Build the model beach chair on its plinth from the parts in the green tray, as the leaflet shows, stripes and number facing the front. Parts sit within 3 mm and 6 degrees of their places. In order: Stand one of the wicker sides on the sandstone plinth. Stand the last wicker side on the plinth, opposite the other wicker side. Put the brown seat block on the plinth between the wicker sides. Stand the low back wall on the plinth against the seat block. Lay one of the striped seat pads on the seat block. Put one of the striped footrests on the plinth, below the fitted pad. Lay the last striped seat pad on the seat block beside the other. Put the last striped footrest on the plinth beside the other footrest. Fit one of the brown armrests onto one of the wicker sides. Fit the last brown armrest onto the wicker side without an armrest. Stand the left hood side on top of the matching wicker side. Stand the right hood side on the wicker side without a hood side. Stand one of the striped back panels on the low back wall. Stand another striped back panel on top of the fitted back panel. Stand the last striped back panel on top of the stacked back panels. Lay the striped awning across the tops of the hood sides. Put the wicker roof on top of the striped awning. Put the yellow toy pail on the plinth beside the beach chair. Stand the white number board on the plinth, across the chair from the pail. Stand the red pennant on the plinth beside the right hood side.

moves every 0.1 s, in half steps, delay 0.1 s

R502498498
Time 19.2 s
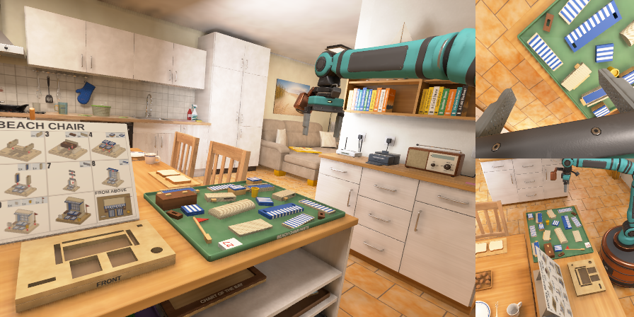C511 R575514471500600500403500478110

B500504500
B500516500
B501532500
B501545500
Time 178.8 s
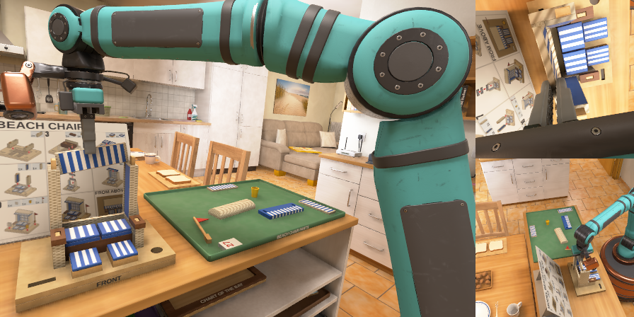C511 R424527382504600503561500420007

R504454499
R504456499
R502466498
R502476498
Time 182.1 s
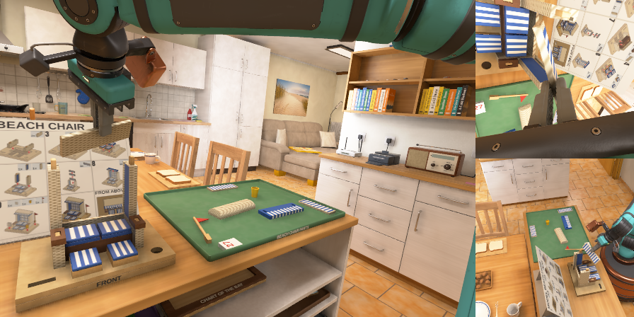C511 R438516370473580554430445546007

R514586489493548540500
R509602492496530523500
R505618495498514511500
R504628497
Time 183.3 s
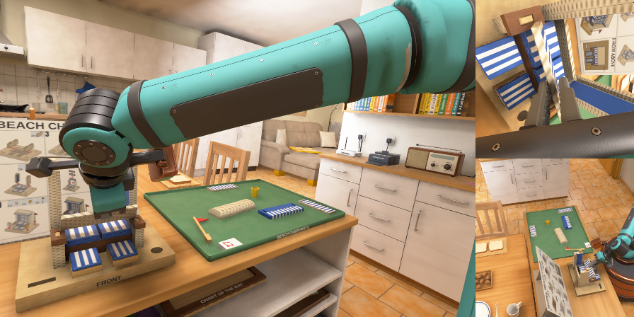C511 R439554368471576558453436561034

hold
hold
hold
R504502497
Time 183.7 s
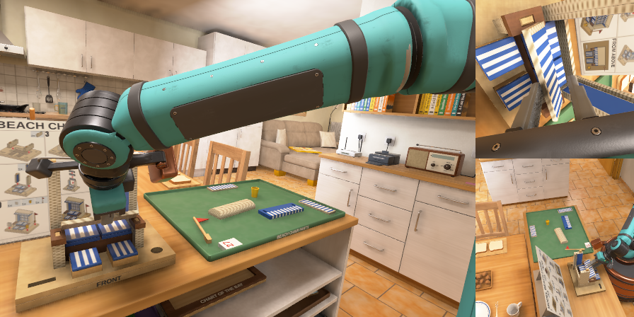C511 R439554368471576558453436561034

R509512492
R513524485
R515532483
R513534483
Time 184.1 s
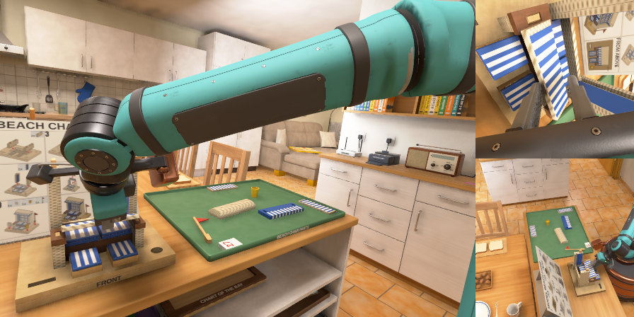C511 R441557367471576558453436561034

R512526486
R510514488
R511494484
R512478479
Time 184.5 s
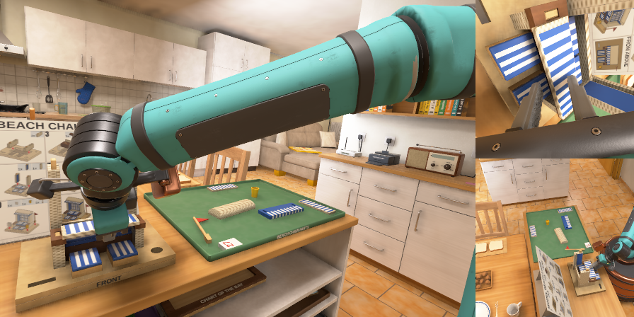C511 R442561365471576558453436561034

R514470475
R514468475
R511476484
hold
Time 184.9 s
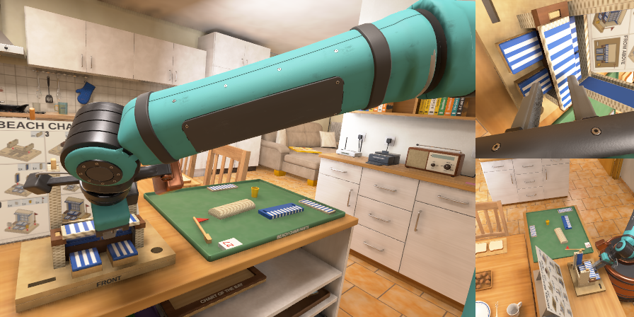C511 R444556361471576558453436561034

hold
hold
R500490500498498502506
R499484504495494507500
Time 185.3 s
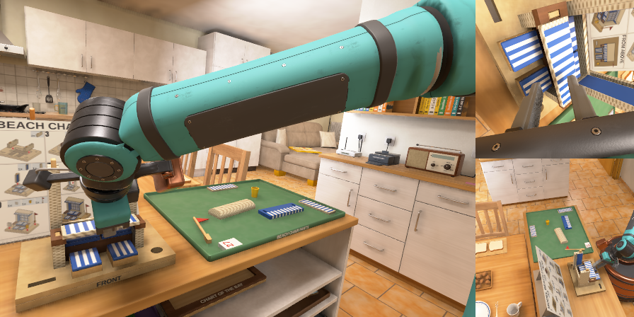C511 R444556361471576558453436561040

R494490513492490512500
R492500520490488514500
R490510520492490512500
R491512516
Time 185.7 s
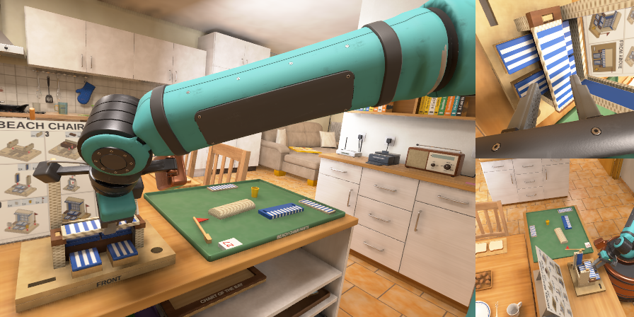C511 R443556364463577552453436561040

R496510509
hold
hold
hold
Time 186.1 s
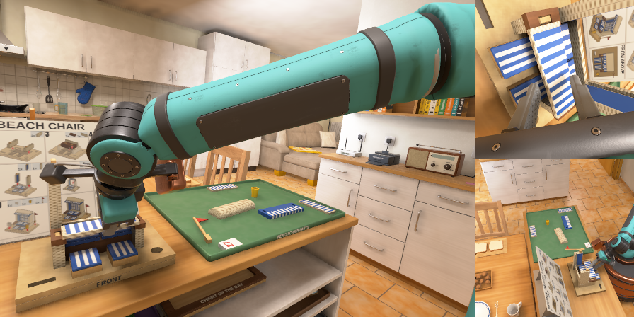C511 R442557365461577551454436561040

hold
R497508507500498500500
R491518516
R488524521
R488522521
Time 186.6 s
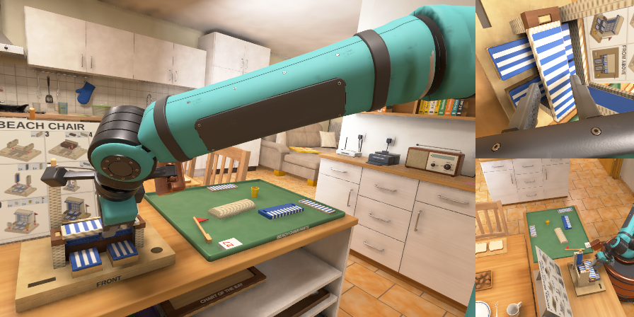C511 R440560367461577551453436561040

R493512516
R494500511
R495484507
R493474507
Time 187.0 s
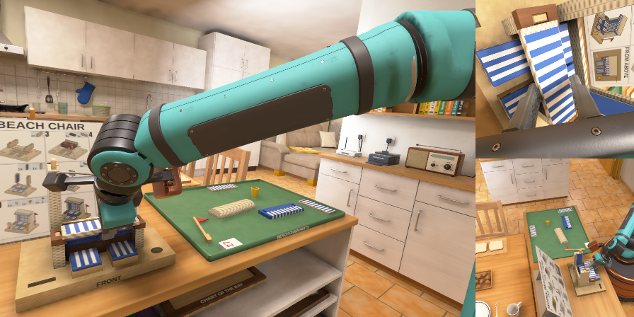C511 R439561369461577551453436561040

R494466511
R492466514
R494472511
R495482507500500500460
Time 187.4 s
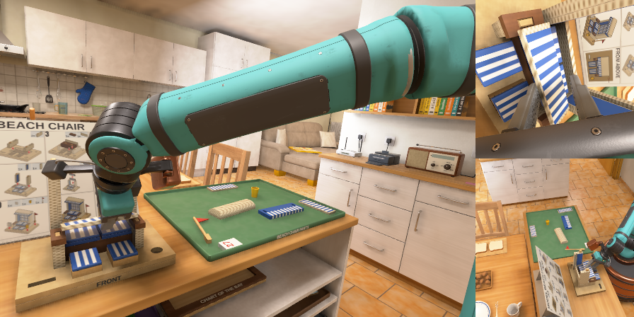C511 R437556371461577551453436561040

hold
hold
R502496500
R502494500
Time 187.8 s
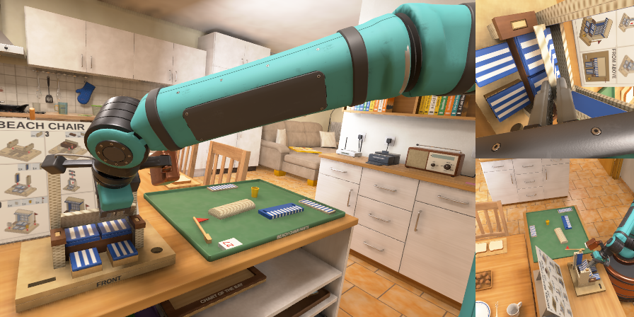C511 R437556372461577551453436561007

R502480500
R502462500
R502430498
R502400498
